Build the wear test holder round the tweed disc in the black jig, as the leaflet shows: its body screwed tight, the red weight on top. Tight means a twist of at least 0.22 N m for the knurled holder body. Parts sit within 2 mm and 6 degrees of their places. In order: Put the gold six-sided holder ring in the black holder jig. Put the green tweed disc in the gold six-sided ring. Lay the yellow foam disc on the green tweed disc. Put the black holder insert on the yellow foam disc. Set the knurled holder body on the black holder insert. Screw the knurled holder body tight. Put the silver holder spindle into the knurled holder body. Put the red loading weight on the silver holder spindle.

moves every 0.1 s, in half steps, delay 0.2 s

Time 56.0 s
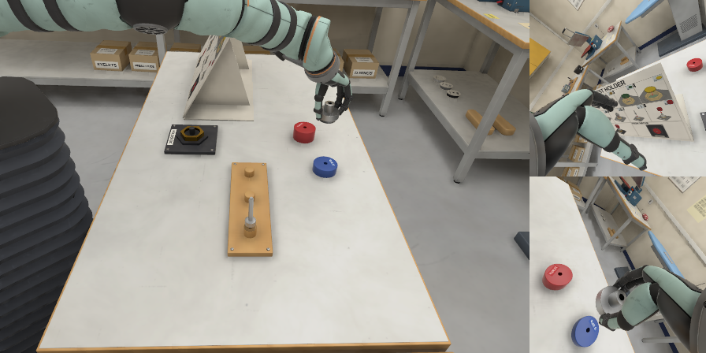C540 R538596424501600501583499556041t512512604i520566605m505565605e466526367 L443546476500600500426500433080t513510603i518411604m503410605e368504511

R461488501500490500500
R441484506500480500500
R425486513500470500500
R418488516500466500500
R416490517500464500500
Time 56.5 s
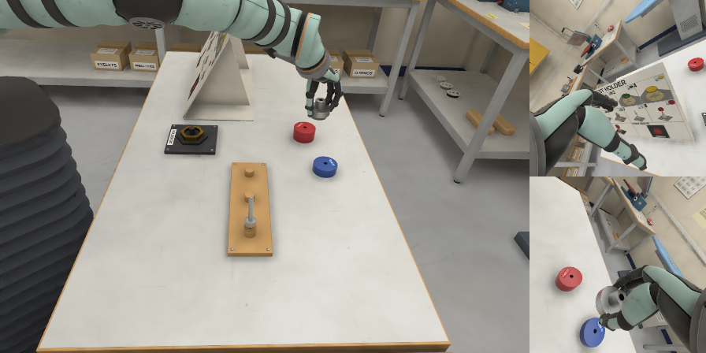C540 R530595426501600500576499564041t512512604i520566605m505565605e464522360 L443546477500600500426500433080t513510603i518411604m503410605e368504511

R415490519501462502500
R414492518501462502500
R413496516499462503500
R412500514499462503500
R413502516500462500500e495498489
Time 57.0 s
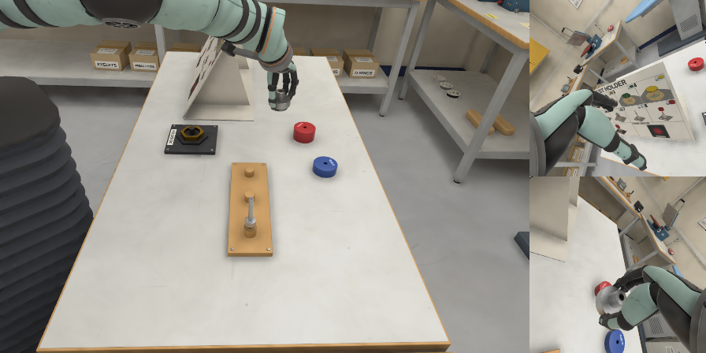C540 R510593431501600501553499585041t512512604i520566605m505565605e461520353 L443547477500600500426500433080t513510603i518411604m503410605e369504511

R414504518500462500500e498500494
R414508518499462503500e500500500
R416512517499462503500
R416516517501462502500
R418522516501462502500
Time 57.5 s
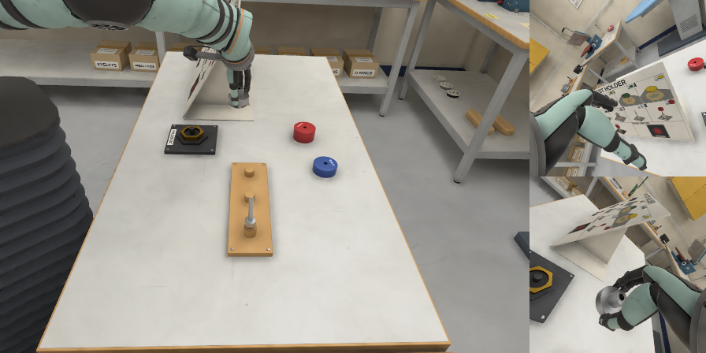C540 R487595435501600500520500598041t512512604i520566605m505565605e460520350 L443547477500600500426500433080t513510603i518411604m503410605e369504511

R421532514500462500500
R428540514500464500500
R442546512498468501500
R458548509498472501500
R474540505501484502500
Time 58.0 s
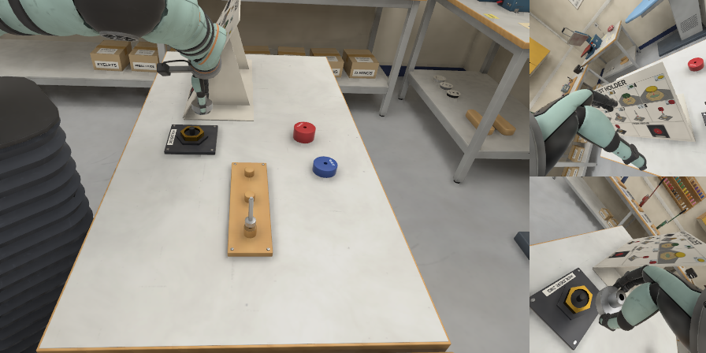C540 R465605439501600500482500598041t512512604i520566605m505565605e463526354 L443547477500600500426500433080t513510603i518411604m503410605e369504511

R485526500
R493510499
hold
hold
R496496502
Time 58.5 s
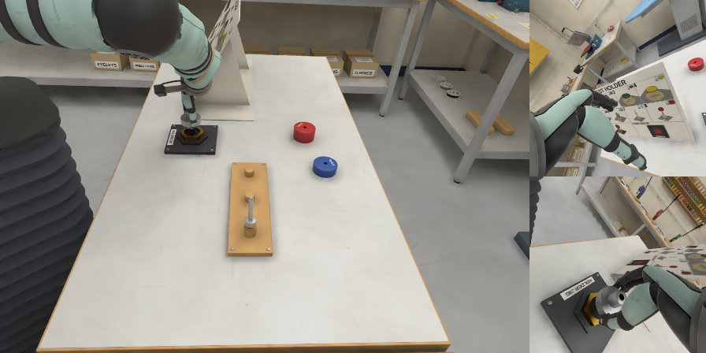C540 R461613440500600500472500596041t512512604i520566605m505565605e464530357 L443547477500600500426500433080t513510603i518411604m503410605e369504511

hold
Rt502514498i499492499
hold
hold
R497496499
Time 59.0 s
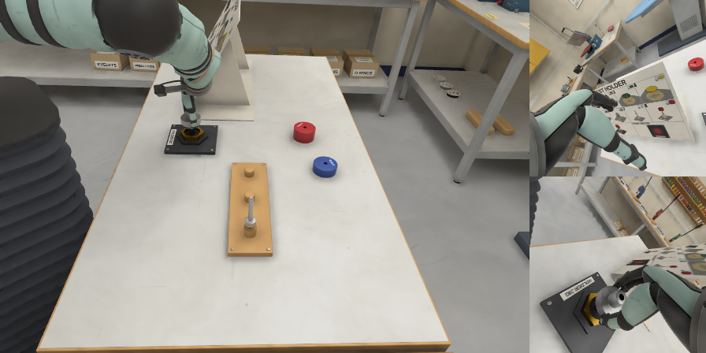C540 R461613440500600500473500596041t512512604i520566605m505565605e464530357 L443547477500600500426500433080t513510603i518411604m503410605e369504511

hold
R497496499
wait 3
R497500499
R497506499
R496508502
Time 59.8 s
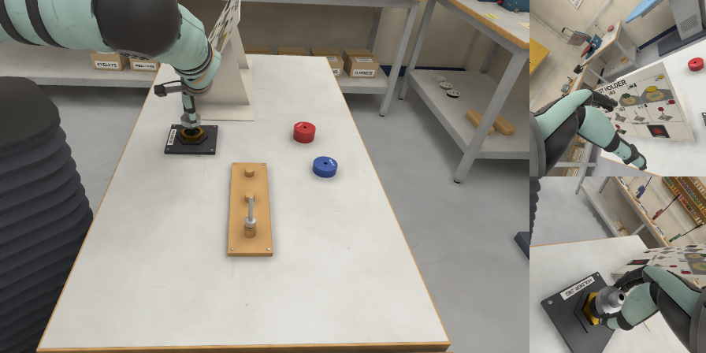C540 R461614440500600500473500596041t513512604i520566605m505565605e464531357 L443547477500600500426500433080t513510603i518411604m503410605e369504511

R496508502
R496508502
R496506502
R497504499
R497502499
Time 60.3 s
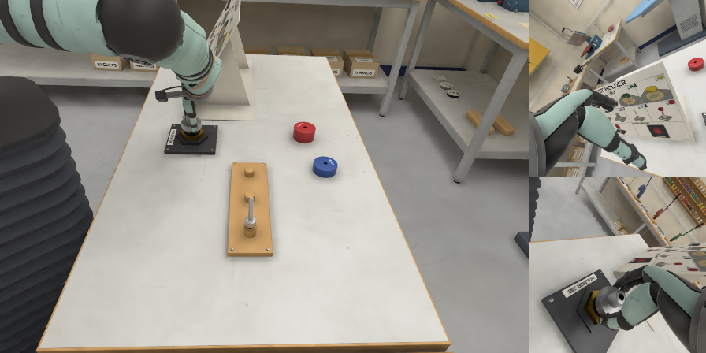C540 R461617440500600500473500596041t513512604i520566605m505565605e465532358 L443547477500600500426500433080t513510603i518411604m503410605e369504511

R498502501t500515498
R498502501
hold
hold
R497498499499520498500e503474516
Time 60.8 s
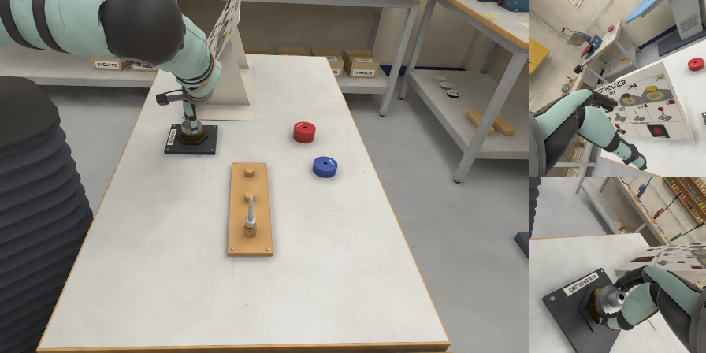C540 R461618440500600500473500596040t513512604i520566605m505565605e465533358 L443547477500600500426500433080t513510603i518411604m503410605e369504511

R497498499499540498500
R496498500500546500500e496510486
R494498501500548500500
R497498497500566500500e488568462
R497498499500588500500
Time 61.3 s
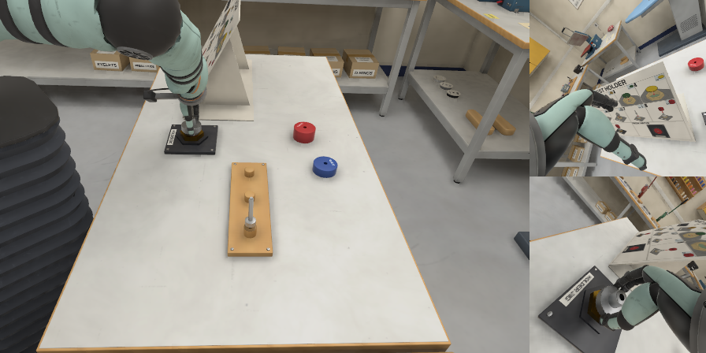C540 R460618440500600499505501600040t511512604i520566605m505565605e464533356 L443547477500600500426500433080t513510603i518411604m503410605e369504511

R497498499501600497500
R498498501501602497500
R498498501501602497500e508556553
R498498501499602498500t502512498i499493499m500494499
R498498501497602499500t501505500i500497500m500498500
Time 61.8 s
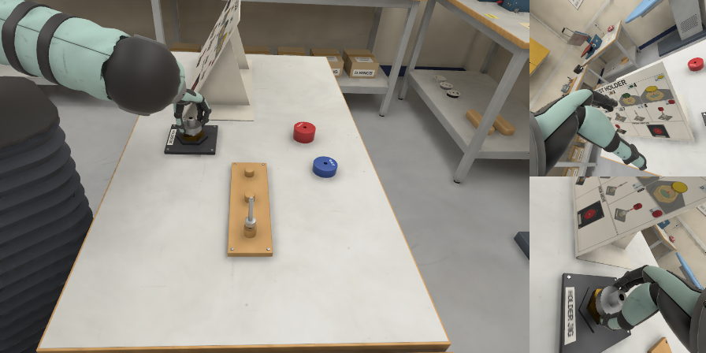C540 R460618440499600500582500558040t511512605i520565605m505565605e464550358 L443546477500600500426500433080t513510603i518411604m503410605e369504511

R498498501497598499500t500501500i500501500m500501500e505538587
R496498502498564496500t499500500i500502500m500502500
Rt501500500i500503500m500503500
R497498499497468499500t502499500i500503500m500503500
R497498499496420502500t502497500i500505500m500505500
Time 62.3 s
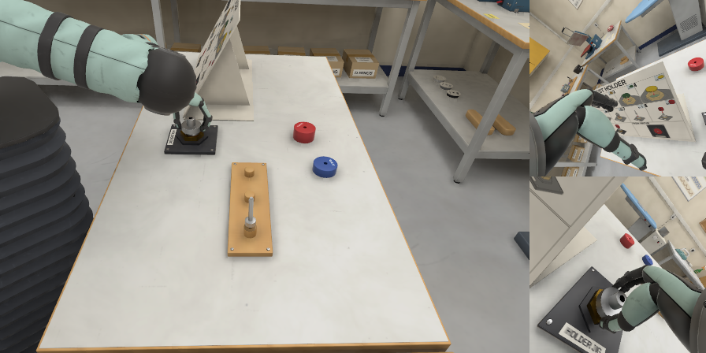C540 R461618440501600501600499494045t509509604i520567605m505566605e465558374 L443547477500600500426500433080t513510603i518411604m503410605e369504511

R497496497498396501500t502497500m500505500
R497496497500388500500e493442418
R497496499500386500500t501499500
R496496500501388502500i500501500
R496496500501400502500
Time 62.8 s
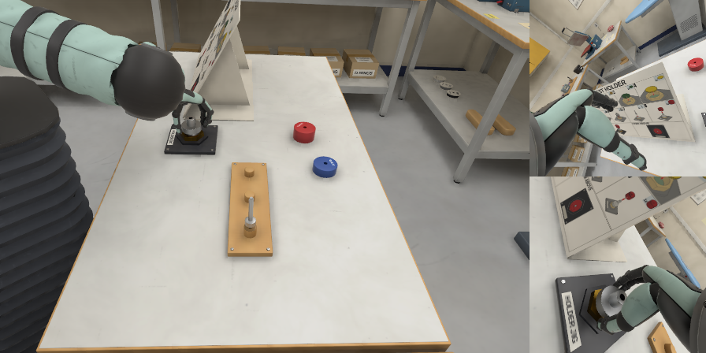C540 R461619440500600499573500568053t512506604i520571605m505572605e464551358 L443546477500600500426500433080t513510603i518411604m503410605e369504511

R498494501503418501500e505442507
R498494501501426502500
R500494500501434502500
R501494502501442502500e508472529
R501494502500446500500e503514507
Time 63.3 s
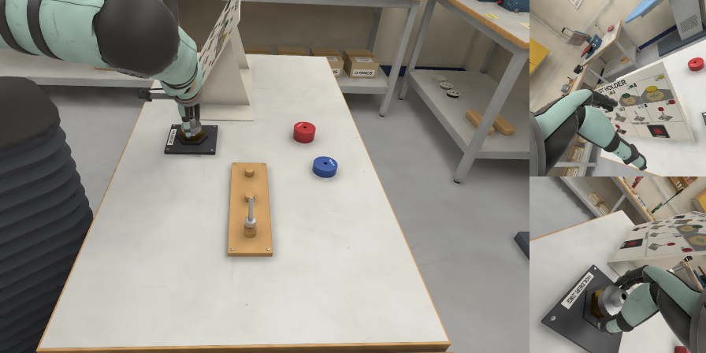C540 R460619439500600499493501600053t512506604i520572605m505572605e464532357 L443547477500600500426500433080t513510603i518411604m503410605e369504511

R496494502500444500500
R496496500500428500500
R496496502501406502500
R496496502501392502500
R496496502501390502500t500501500i500499500m500499500e513528580
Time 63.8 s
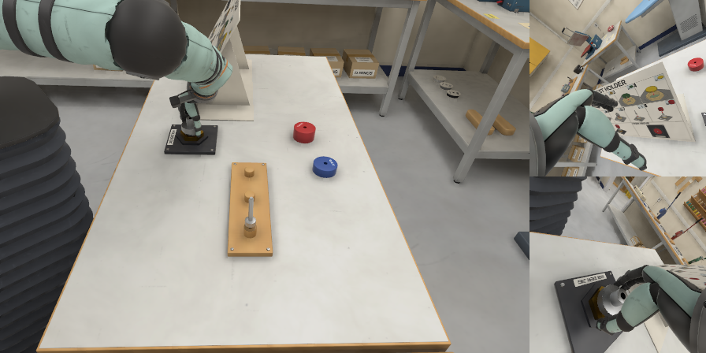C540 R461618439501600500433501574053t512506604i520572605m505572605e466540361 L443546477500600500426500433080t513510603i518411604m503410605e369504511

R496496502498390501500t500505500i500495500m500495500
R496496502497392499500
R498496501499422498500t500505500i500495500m500495500
R498496501498468496500t500505500i500495500m500495500
Ri500499500m501500500
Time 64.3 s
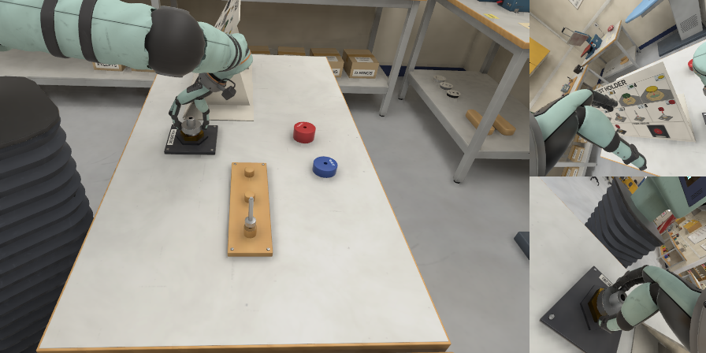C540 R460618440499600501401499489045t512510604i520568605m505568605e467546380 L443547477500600500426500433080t513510603i518411604m503410605e369504511

R498498496497500499500t500501500m500499500
R499498498t501510499i499495499m500495499
Rt502518497i499491499m499490498
Rt502521496i499489499m500488497
R497498499499532498500
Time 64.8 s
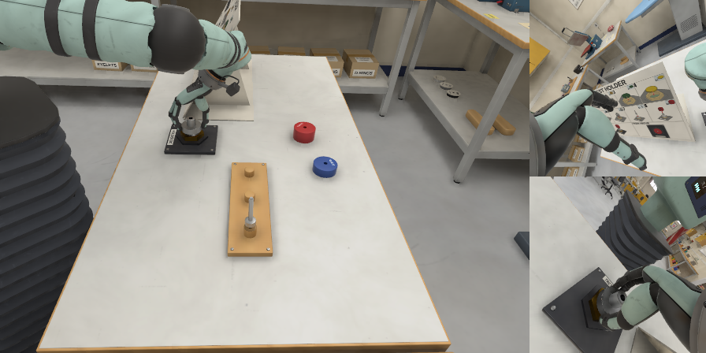C540 R460618440500600500401500486041t512513604i520567605m505567605e467546382 L443547477500600500426500433080t513510603i518411604m503410605e369504511

R497498499499578498500t502521496i499488498m500488497e500490444
R497498499502604499500t502520496
R499498498502610499500t502519496i499489498m499489497
R499498498502612499500t502518497i499491499m500490498e489470424
R500498500502612499500t503517497m500491498
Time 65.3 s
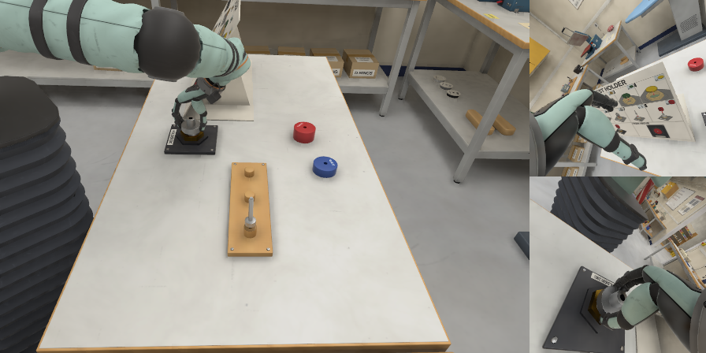C540 R460618440501600499410501543040t512513604i520566605m505566605e467544371 L443547477500600500426500433080t513510603i518411604m503410605e369504511

R500498500502594499500t503516497
R499498498502570499500t502515497i499491499e496460491
R499498498502556499500m500492498
R497498499500552500500
R495500498501556502500t500515498e493524475
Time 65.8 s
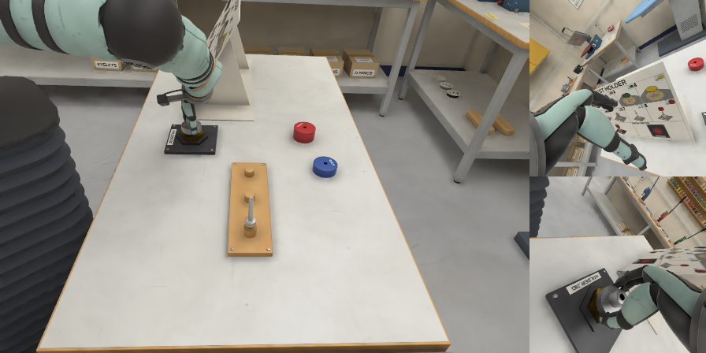C540 R461618440501600500478501598040t514513604i521566605m506566605e465532359 L443546477500600500426500433080t513510603i518411604m503410605e369504511

R496500500500564500500e488566457
R497498499499572498500t502516498e486576462
R499498498501584497500
R499500498501598497500
R498500501501608497500
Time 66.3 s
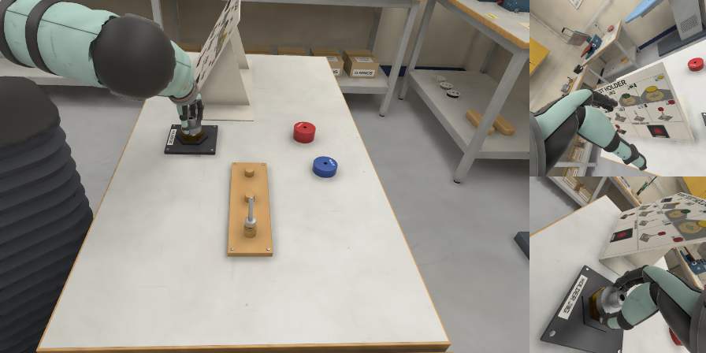C540 R460618440500600499541501591040t513513605i521566605m506566605e462544352 L443546477500600500426500433080t513510603i518411604m503410605e369504511

R498498501501612497500
R498500501499612498500t500508499i499496500m500496500e506564580
R498500501499610498500t500501500i500501500m500501500
R498498501499584498500t501500500i500502500m500502500
R498498501497540497500t501500500i500503500m500503500
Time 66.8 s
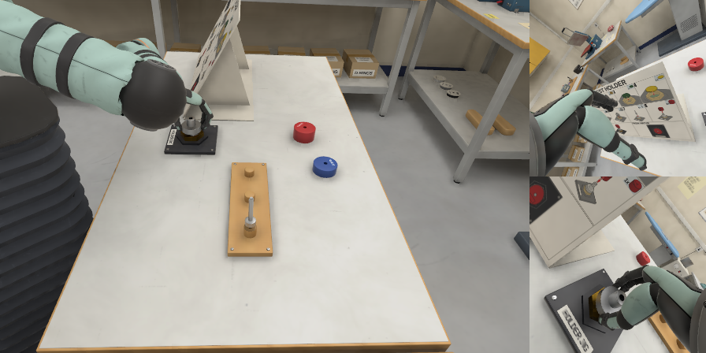C540 R460618440500600501599500511042t513511605i521566605m506565605e463561368 L443547477500600500426500433080t513510603i518411604m503410605e369504511

R497498499497486499500t501500500i500503500m500503500
R497498499498432501500t501499500i500503500m500503500
R497498499498400501500t501496500i500504500m500504500e499458422
R497496497497388499500t500496500
R497496499500386500500
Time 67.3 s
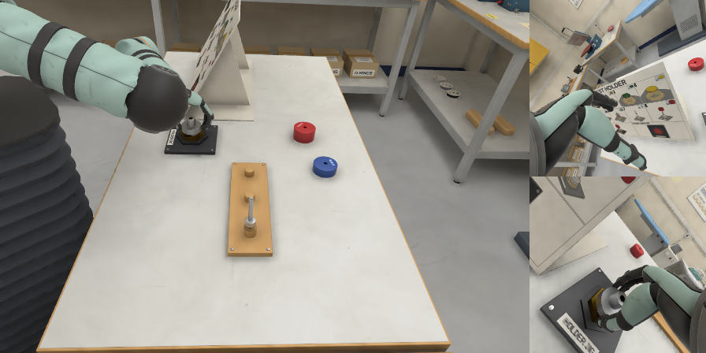C540 R461619440500600500593500536049t513508605i521570605m506570605e463559362 L443547477500600500426500433080t513510603i518411604m503410605e369504511

R496496500501388502500t499500500i499501500
R496496500501396502500
R498496501501410502500e507436501
R498494501501420502500
R500494500501426502500
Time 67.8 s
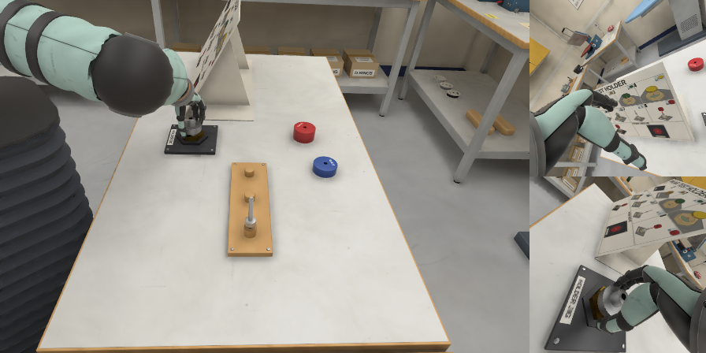C540 R460619439500600499529501596053t513506605i520572605m506572605e462546351 L443547477500600500426500433080t513510603i518411604m503410605e369504511

R501494502502432499500
R501494502502436499500e505514515
R498496501500430500500
R496496500499412503500
R494496502499396503500
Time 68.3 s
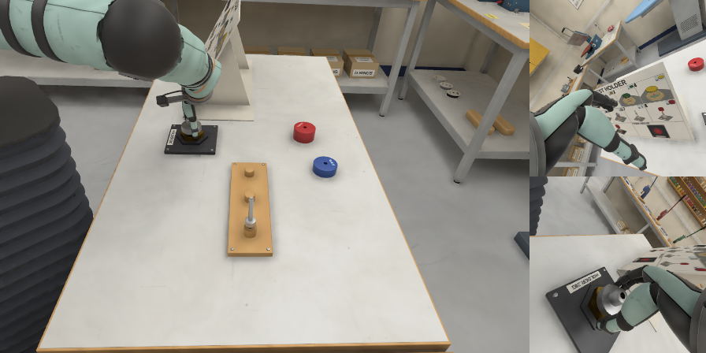C540 R461619439502600499457501590053t512506605i520572605m506572605e464539357 L443546477500600500426500433080t513510603i518411604m503410605e369504511

R497494503501390502500
R497496503500390500500t500503500i500497500m500496500
R496496502497390499500t500504500i500496500m500495500
R496496502497404499500t500504500i500496500e504506585
R498496501497444499500t500504500i500495500m500495500
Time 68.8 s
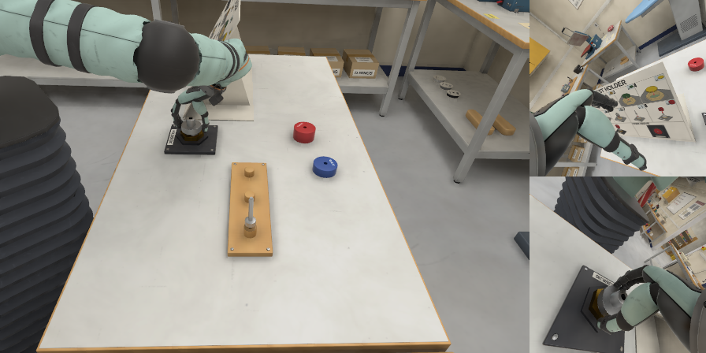C540 R460618440500600501401500510049t513508605i520570605m506569605e467548375 L443547477500600500426500433080t513510603i518411604m503410605e369504511

R499496498t500504500i500495500m499500500
Rt500504500i501500500m500501500
Rt500501500i500499500m500499500
Rt501509499i500495499m500494499
Rt502516497i499490499m500489498
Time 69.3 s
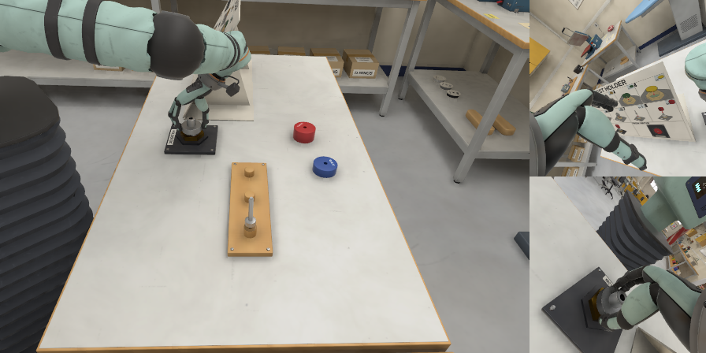C540 R460618440500600500401500486044t512511605i520568606m505569605e467548381 L443546477500600500426500433080t513510603i518411604m503410605e369504511

R498496501499514498500t502521496i499488498m500487497
R497496499499556498500
R497498499502592499500t502521496i499487498m500487497
R499498498502608499500t502520496
R499496498502612499500t502519496i498489498m499489497e490478422
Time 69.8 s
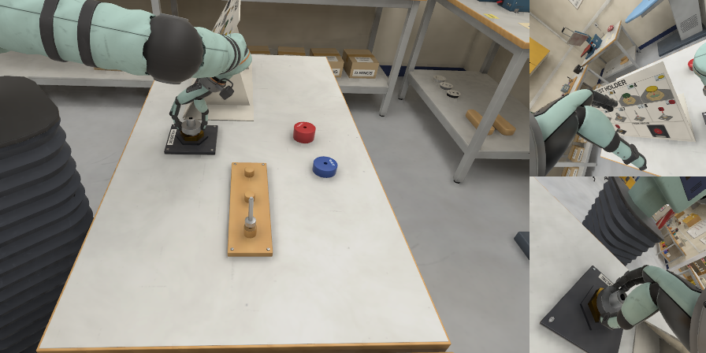C540 R460619440501600500403501524040t512513605i521566605m506566605e467547372 L443547477500600500426500433080t513510603i518411604m503410605e369504511

R499498498502612499500t503518497i498489499m499489498
R499498498502606499500t503517497i498490499
R499498498502588499500t502516497m500490498e494454470
R499498498502570499500
R497498499500564500500
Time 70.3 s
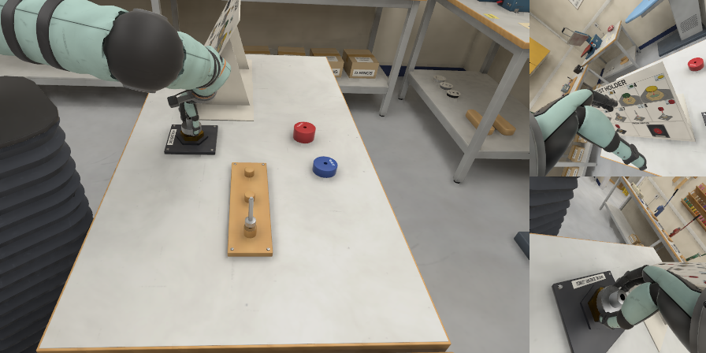C540 R460619440501600499465501594040t513513605i520567605m505566605e464538356 L443546477500600500426500433080t513510603i518411604m503410605e369504511

R495498498501566502500t500515497m500491498e492520475
R496498500502570499500i499490499e486560467
R497498499501576497500i499491499
R497498499501590497500
R497498499502604499500
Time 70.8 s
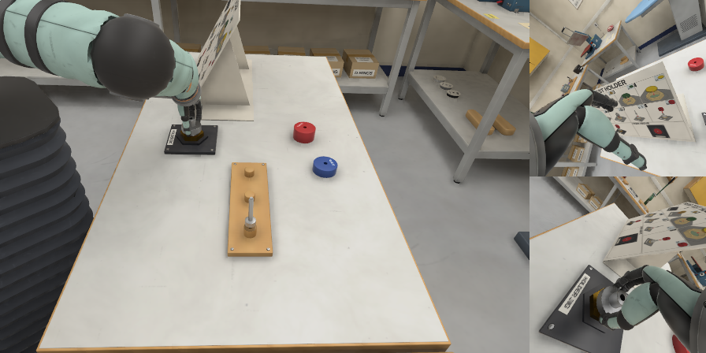C540 R460619440500600499529501596041t513513604i520566605m505566605e462544351 L443547477500600500426500433080t513510603i518411604m503410605e369504511

R498498501502610499500
R498498501499610498500t501513498i499492499m500493498
R498498501499610498500t500506500i500497500m500497500
R498498501499608498500t500501500i500501500m500501500e499556590
R498496501497572497500t500500499i500502500m500502500
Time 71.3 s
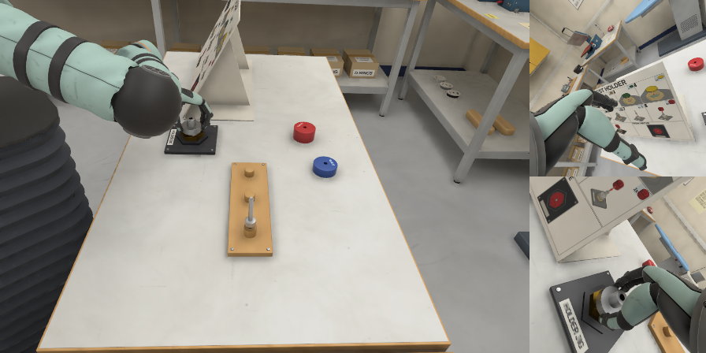C540 R460619440499600501597500525041t513511604i520566605m505565605e462563363 L443547477500600500426500433080t513510603i518411604m503410605e369504511

R496496502497524497500t501500500i500503500m500503500
R496498502497468499500t501499500i500504500m500503500
R497498499498420501500t502497500i500505500m500505500
R497496497500396500500t501496500e499448418
R497496499500388500500
